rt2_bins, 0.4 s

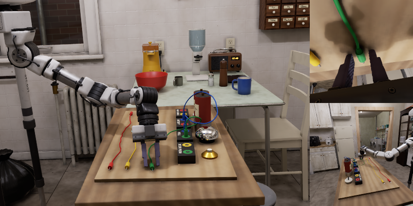R 831 -341 30, 13 -51 -85, 97 25 0, 27. Camera 1022 -1301 496, -17 95 -26, 99 16 -4

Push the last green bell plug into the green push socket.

0 128 128 128 128 128 128 254
